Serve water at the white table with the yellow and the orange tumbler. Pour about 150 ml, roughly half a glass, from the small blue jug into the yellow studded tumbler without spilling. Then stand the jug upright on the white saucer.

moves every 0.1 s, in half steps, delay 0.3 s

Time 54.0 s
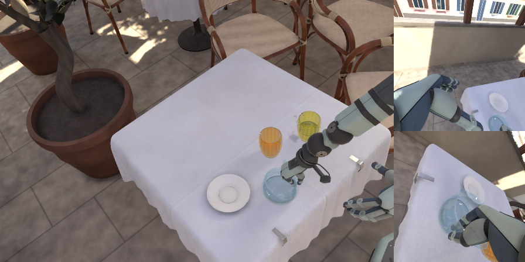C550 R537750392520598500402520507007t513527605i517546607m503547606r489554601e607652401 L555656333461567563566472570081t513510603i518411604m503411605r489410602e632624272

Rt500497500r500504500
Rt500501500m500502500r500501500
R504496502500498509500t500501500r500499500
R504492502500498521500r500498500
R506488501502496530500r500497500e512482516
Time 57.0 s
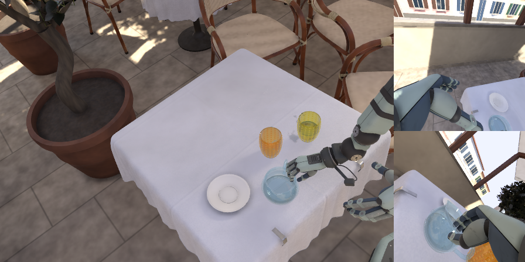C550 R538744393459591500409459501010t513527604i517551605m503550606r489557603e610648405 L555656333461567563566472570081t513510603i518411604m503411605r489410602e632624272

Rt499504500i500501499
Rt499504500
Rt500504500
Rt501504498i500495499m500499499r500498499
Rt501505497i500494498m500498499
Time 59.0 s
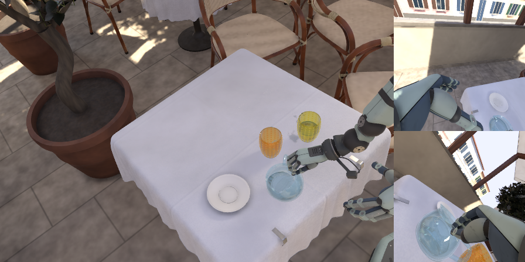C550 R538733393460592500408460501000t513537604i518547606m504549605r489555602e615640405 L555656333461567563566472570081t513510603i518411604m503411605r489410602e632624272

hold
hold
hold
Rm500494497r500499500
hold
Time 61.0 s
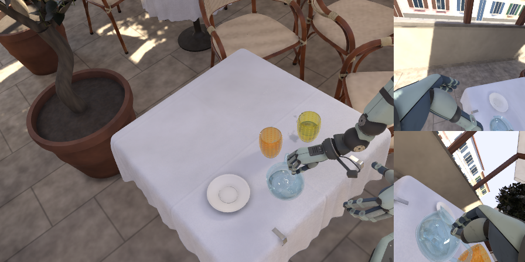C550 R538733393460592500408460501000t513537604i517547606m504549605r489554602e616640405 L555656333461567563566472570081t513510603i518411604m503411605r489410602e632624272

hold
hold
hold
hold
hold
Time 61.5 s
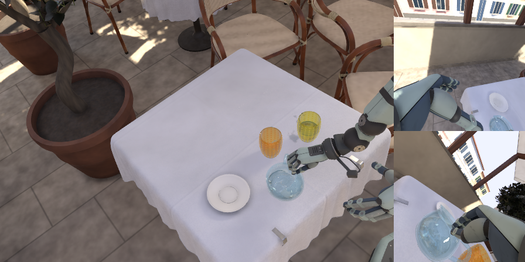C550 R538733393460592500408460501000t513537604i517547606m504548605r489554602e616640405 L555656333461567563566472570081t513510603i518411604m503411605r489410602e632624272

hold
hold
hold
hold
hold
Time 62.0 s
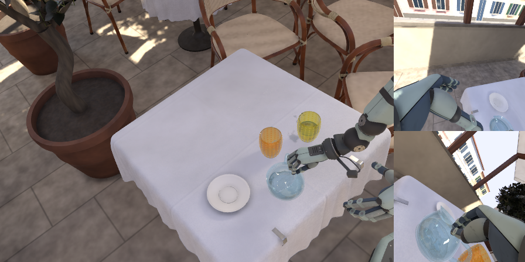C550 R538733393460592500408460501000t513537604i517547606m504548605r489554602e616640405 L555656333461567563566472570081t513510603i518411604m503411605r489410602e632624272

hold
hold
Rt501512495i500487495r500499500
hold
hold
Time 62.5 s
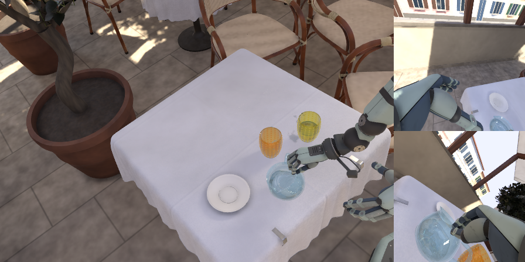C550 R538733393460592500408460501000t513537604i517547606m504548605r489554602e616640405 L555656333461567563566472570081t513510603i518411604m503411605r489410602e632624272

Rt501513495i498489496r500499500
hold
hold
hold
hold
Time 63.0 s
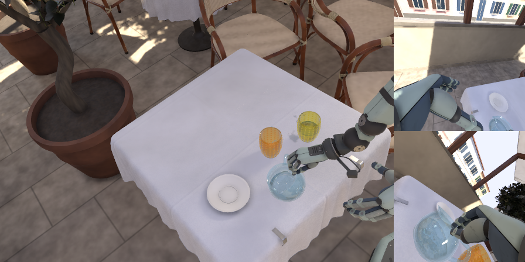C550 R538733393460592500408460501000t513536604i518547606m504548605r489552602e616640405 L555656333461567563566472570081t513510603i518411604m503411605r489410602e632624272

hold
hold
hold
hold
hold
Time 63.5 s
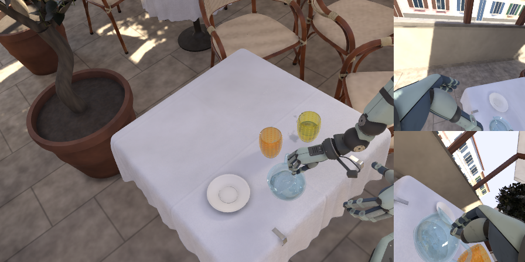C550 R538733393460592500408460501000t513536604i518547606m504548605r489552602e616640405 L555656333461567563566472570081t513510603i518411604m503411605r489410602e632624272

hold
hold
hold
hold
hold
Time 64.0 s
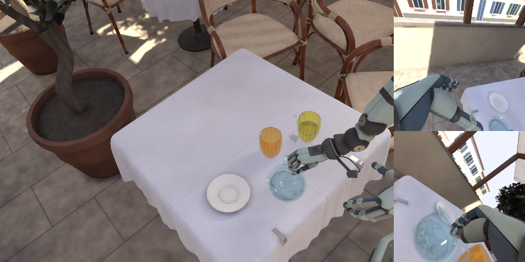C550 R538733393460592500408460501000t513536604i518547606m504548605r489552602e616640405 L555656333461567563566472570081t513510603i518411604m503411605r489410602e632624272

hold
Ri499488495r500499500
hold
hold
hold
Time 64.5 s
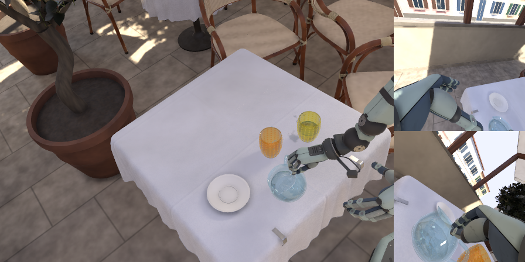C550 R538733393460592500408460501000t513536604i518547606m504548605r489552602e616640405 L555656333461567563566472570081t513510603i518411604m503411605r489410602e632624272

hold
hold
hold
hold
hold
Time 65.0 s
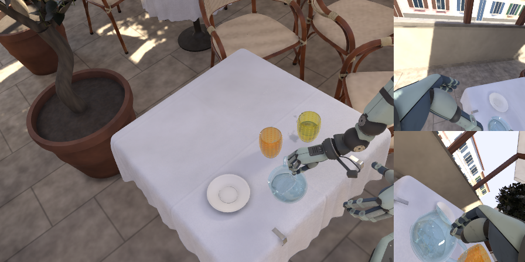C550 R538733393460592500408460501000t513536604i518546606m504548605r489551601e616640405 L555656333461567563566472570081t513510603i518411604m503411605r489410602e632624272

hold
hold
hold
hold
hold
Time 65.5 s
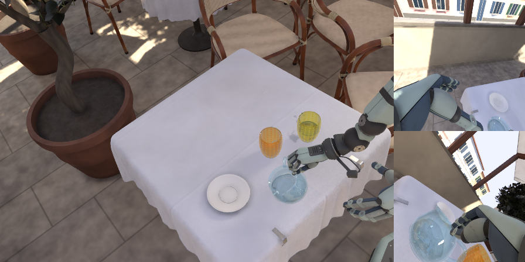C550 R538733393460592500408460501000t513536604i518546606m504548605r489551601e616640405 L555656333461567563566472570081t513510603i518411604m503411605r489410602e632624272

hold
hold
hold
hold
hold
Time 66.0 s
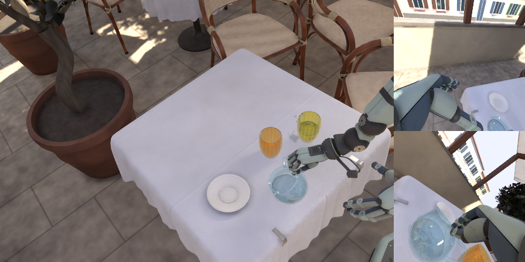C550 R538733393460592500408460501000t513536604i519546606m504548605r489551601e616640405 L555656333461567563566472570081t513510603i518411604m503411605r489410602e632624272

hold
hold
hold
hold
hold
